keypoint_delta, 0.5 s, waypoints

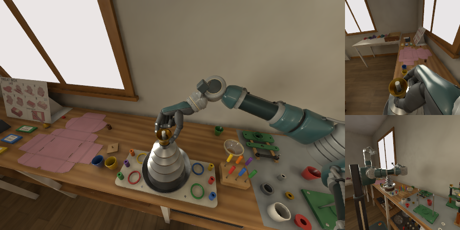R -28 312 246, -31 73 -61, -90 -1 44, 24, tips 15 19 124, 15 70 125, 7 45 62, -10 42 56, -22 42 51. Base. Camera 607, 0 66 75, 100 0 0

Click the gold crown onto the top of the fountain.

R500500500512501494487500506t500492500i500512500m499499511r500499505l501498508
